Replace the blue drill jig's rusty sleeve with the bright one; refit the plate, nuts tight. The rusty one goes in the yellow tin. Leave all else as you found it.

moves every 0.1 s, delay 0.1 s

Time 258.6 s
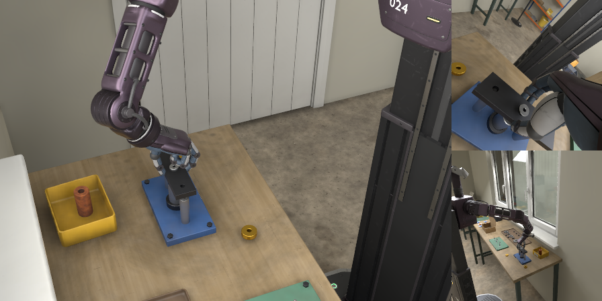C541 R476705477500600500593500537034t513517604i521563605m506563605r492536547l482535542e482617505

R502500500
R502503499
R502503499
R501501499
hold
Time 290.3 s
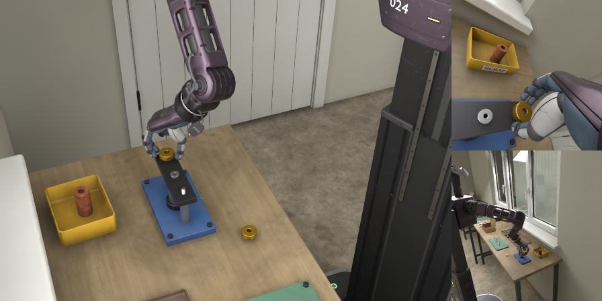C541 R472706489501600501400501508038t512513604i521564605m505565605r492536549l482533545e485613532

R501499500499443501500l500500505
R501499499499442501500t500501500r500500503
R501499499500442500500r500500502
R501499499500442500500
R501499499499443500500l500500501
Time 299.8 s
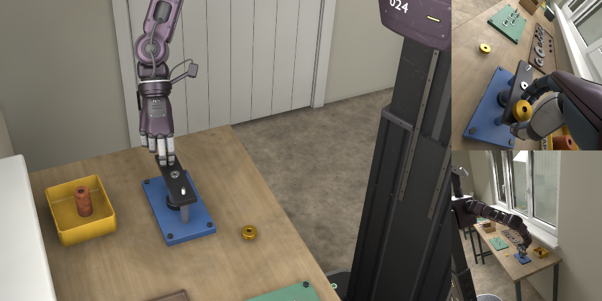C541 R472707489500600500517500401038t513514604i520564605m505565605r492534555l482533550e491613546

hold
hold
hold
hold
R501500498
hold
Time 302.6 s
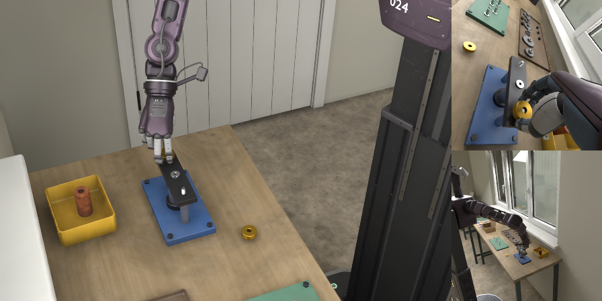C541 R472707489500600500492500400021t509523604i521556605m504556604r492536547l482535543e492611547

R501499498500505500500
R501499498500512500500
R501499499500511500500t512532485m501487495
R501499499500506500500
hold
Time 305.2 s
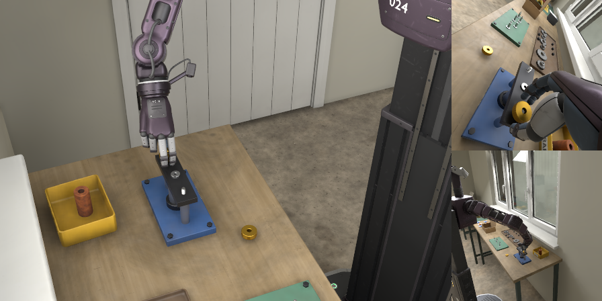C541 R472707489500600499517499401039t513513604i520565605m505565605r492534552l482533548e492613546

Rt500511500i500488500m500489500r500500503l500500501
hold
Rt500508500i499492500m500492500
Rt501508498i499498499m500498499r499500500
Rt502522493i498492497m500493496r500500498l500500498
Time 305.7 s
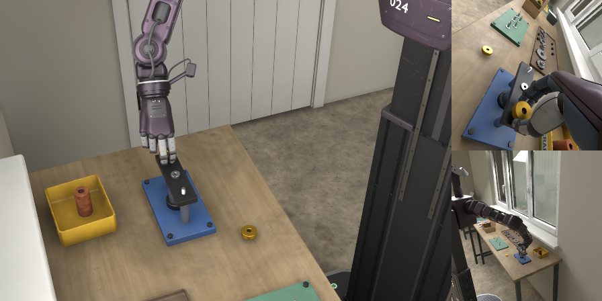C541 R472707489500600499516499401024t513520605i520557606m505557606r492534555l482533550e492613546

Rt504533486i498485494m499487493
R501499499500503500500r500500497l501500498
R501499498501510500500t504532486i497482494m500484494l501501498
R501499498500512500500r500500498
Rt504532485i497483494r500500498l500500498
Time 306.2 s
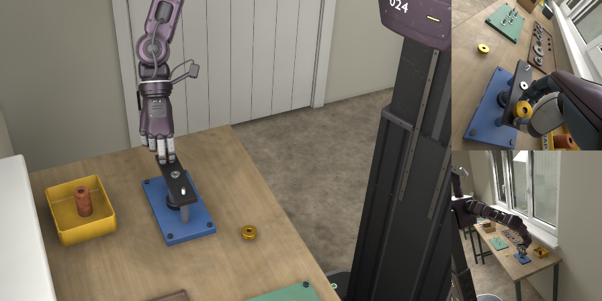C541 R472707489500600500508500400021t512522604i520556605m505556604r492534552l483533547e492613547

hold
Rt505533485m499484493r500500498l500500498
hold
R501499499501504500500r500501498l500501498
R501499499501510500500
R500499499500511500500
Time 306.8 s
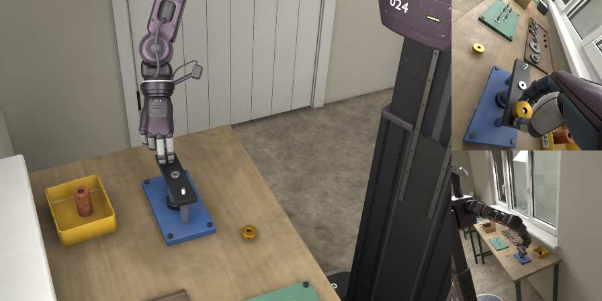C541 R472707489500600500500500400021t512522604i520556605m505556605r492534549l482534544e492612548

hold
R501499499500502500500r500501499l500501499
hold
hold
R501499499500507500500
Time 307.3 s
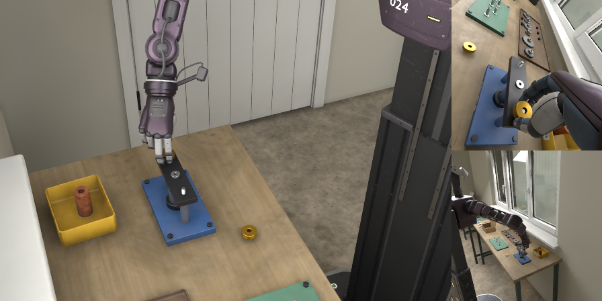C541 R472707489500600500492500400021t512522604i520556605m505556605r492535547l482535543e492611548

R500499499500513500500
R500499499500510500500
hold
hold
hold
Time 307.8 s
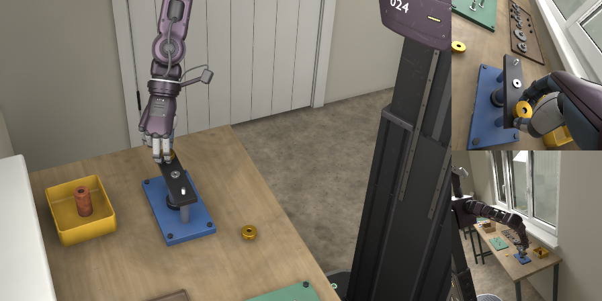C541 R472707489500600499480500402021t512522604i520556605m505556605r492535547l482535543e492610548

hold
R501499498500507501500
R501499498500513501500
R500499499500510500500
hold
hold
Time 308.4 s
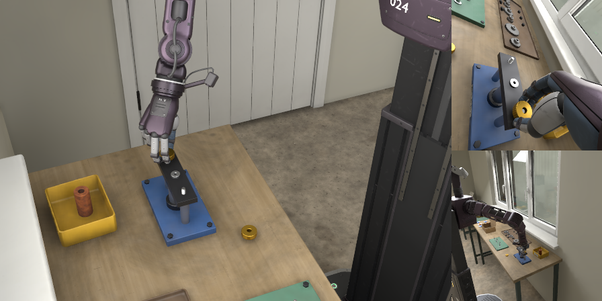C541 R472707489500600499468499405021t512522604i520556605m505556605r492535547l482535543e490608547

R501499498500506500500
R501499498500512500500
R500499499501510500500
hold
hold
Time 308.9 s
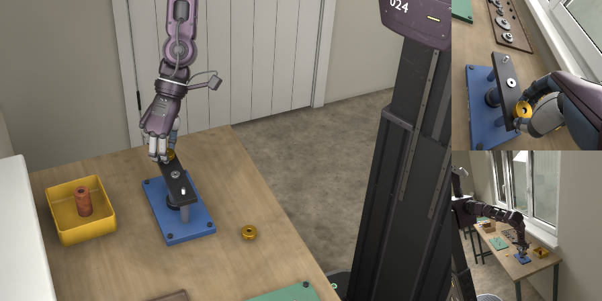C541 R472707489500600500457500410021t512522604i520556605m505556605r492535547l482535543e489607545

hold
R500499499500507500500
R500499499500513500500
R501499499500510500500
Re502502503
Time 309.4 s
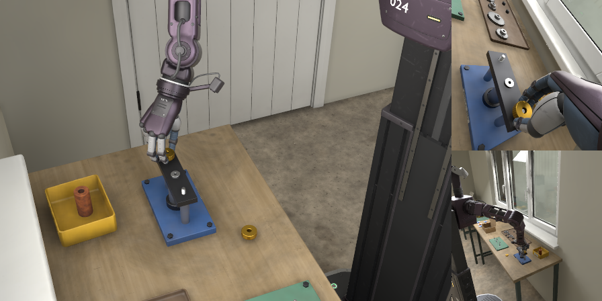C541 R472707489500600500449500414021t512522604i520556605m505556605r492535547l482535543e489607545

hold
hold
R500499499500506500500
R500499499500512500500
R501499499500510500500e502503502
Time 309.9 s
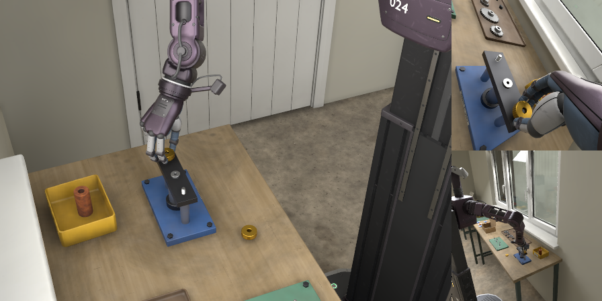C541 R472707489500600500444500417021t512522604i520556605m505556605r492535547l482535543e489607545

Rt506533485r499501499
hold
hold
R501499499500507500500
R501499499500513500500
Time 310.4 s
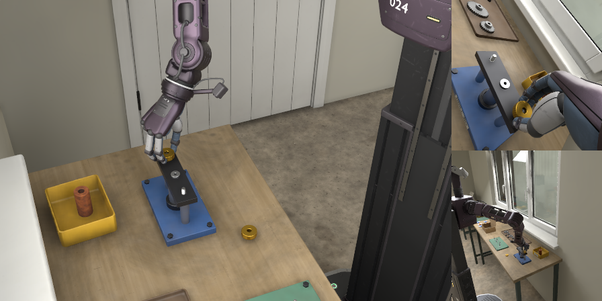C541 R472707489500600500437500423021t513522604i520556605m505556605r491536547l482535543e490608546

R501499499500510500500
hold
hold
R501499499500507500500
R501499499500513500500
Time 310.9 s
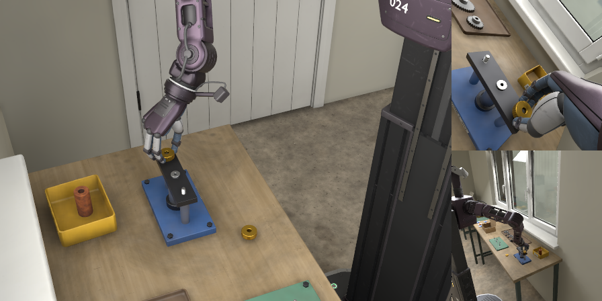C541 R472707489500600500427500432021t513522604i520556605m505556605r491536547l482535543e490609545

R501499499500510500500
hold
hold
R501499499500507500500
R501499499500512500500
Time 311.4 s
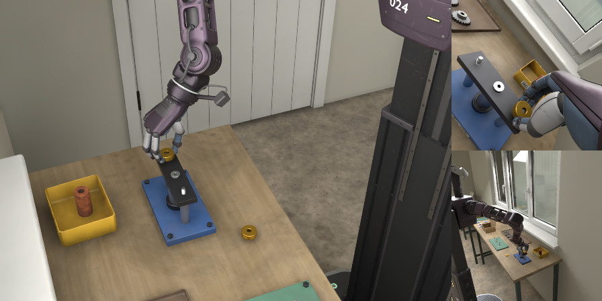C541 R472707489500600500419500441021t513522604i520556605m505556605r491536547l482535543e489610544

R501499499501510500500
hold
hold
hold
hold
hold
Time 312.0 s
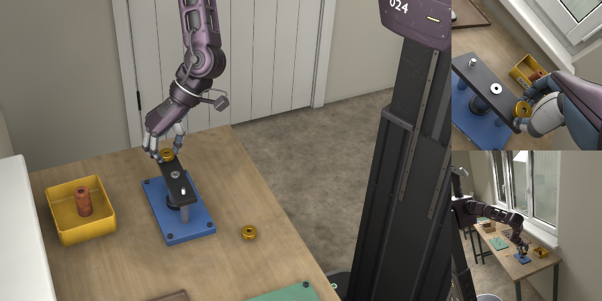C541 R472707489500600500413500451021t513522604i520556605m505556605r491536547l482535543e489611543

hold
R500498499
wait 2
R500499499500507501500
R501499499500513501500
R501498500500510500500
R500499500
R500499500500501500500i498484495
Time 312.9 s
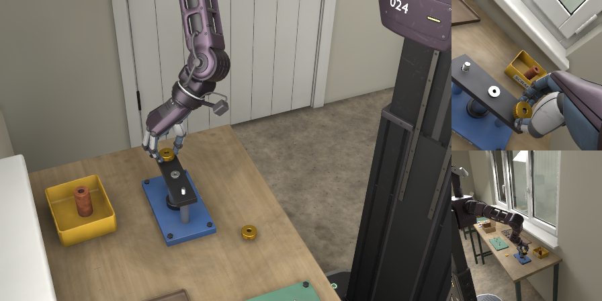C541 R472707489500600500408500461021t510522604i520556605m505557605r491536547l482535543e489612542

hold
R500499500500502500500
R500499500500507500500
R500498500500512500500
R500498500500510500500t509534484
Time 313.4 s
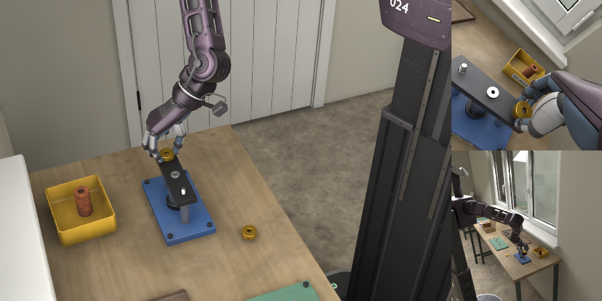C541 R472707489500600500406500467021t510522604i522555605m506557605r491536547l482535543e489612542

R500499500
hold
Rt512534484
R500499500501502500500
R500499500501508500500
R500498500500513500500t513534484i495485494m498483492e497501493
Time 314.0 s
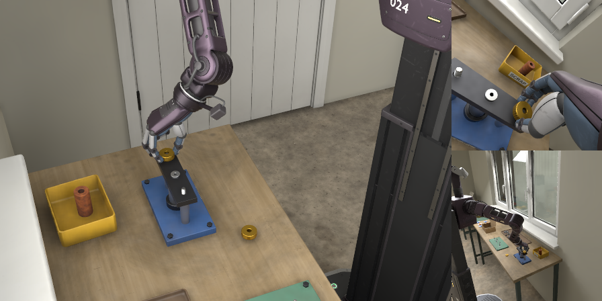C541 R472707489500600500403500474021t509522604i522554605m506557605r491536547l482535543e488614540

R500498500500510500500
hold
Rt514534483m501487494
hold
Rt511527489i498487495m501491496
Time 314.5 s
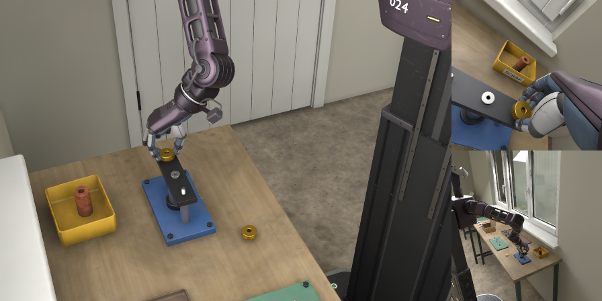C541 R472707489500600500401500485020t510523604i521556605m504555604r491536547l482535543e488614539

Rt504509498i499495499m500497499
Rt499499500i500501500m499501500
R501497498t499497500i499503500m499503500
R501495498t500496500i500505500m499504500
R503489498500498500500t503487500i499512500m500514500r500499503l500499503
R505484497500492500500t505487500i500509500m501511501
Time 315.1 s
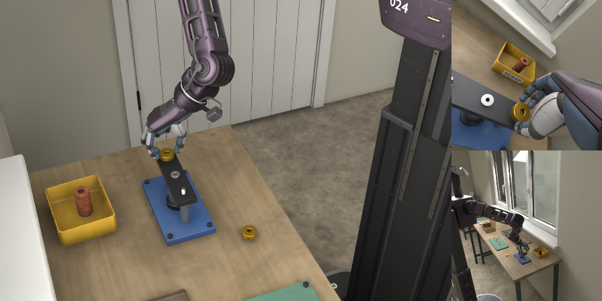C541 R472704488500600500401500484034t509516604i521563605m503562605r491536547l482535543e488613540

R511487492499475501500t503493500m502507500r500498506l501498505
R518494487498458502500t502500500i500501500m502501500r500500504l500500503
R522498486498450504500r500500503l500500502
R522499486499449506500r500500502l500500501e503493508
R522499486500449508500l500500501
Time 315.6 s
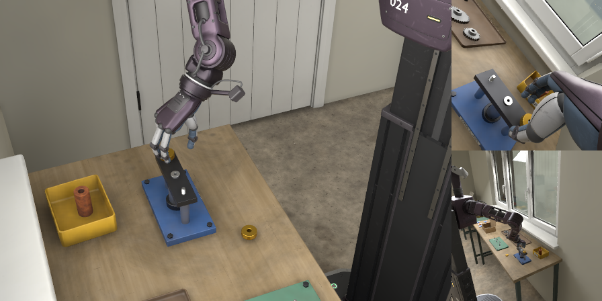C541 R480700482495600497435494424046t512510604i520568605m505568605r491534553l481534548e490608546

R521499486501450510500
R520500487501451511500r500500501l501500501
R519500487501452511500
R518499488501453511500
R517499489501453512500l500499501
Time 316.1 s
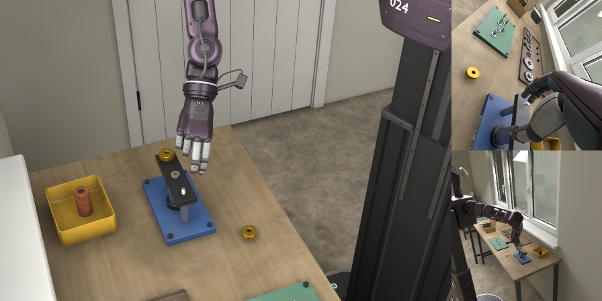C541 R490700476482598488520492402046t513510604i520568605m505568605r491534555l482534549e489608545

R517499489501453513500
R517500489501454513500e494503487
R515499489501455512500e494504485
R514500491501455511500e492502481
R514499490501454511500e490500475
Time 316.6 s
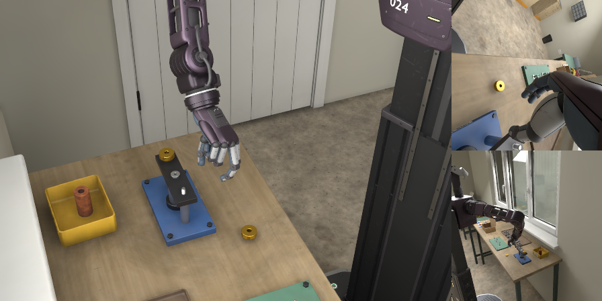C541 R497700470477593470587506451046t513510604i520568605m505568605r491534555l482533550e485608536

R514499490502455512500e490499472
R513499490503455511500e490498468
R513500491503455510500e491499465
R512501491504455510500e494504467
R511502491504455511500
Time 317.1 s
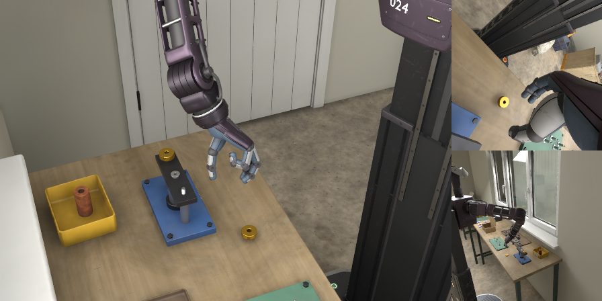C541 R504700465490591460591525532046t513510604i520568605m505568605r491534555l482533550e481609519

R510504491505455510500
R510505491506454509500e500506456
R510507492507455509500e503509458
R509509492508456510500
R507510493509456510500
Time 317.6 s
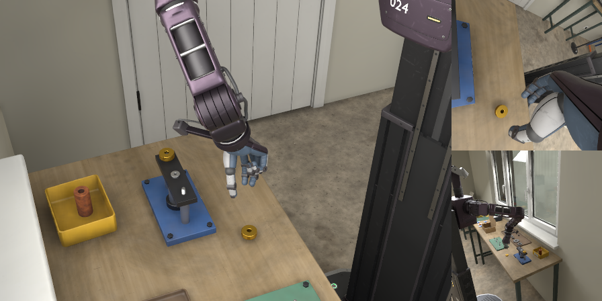C541 R509704461505595468532529590046t513510604i520568605m505568605r491534555l482533550e481612497

R507511493510457510500
R507513494511458510500e518506448
R506514495511458510500e522506449
R506514495512459510500e526509453
R506514496513462509500e528513460
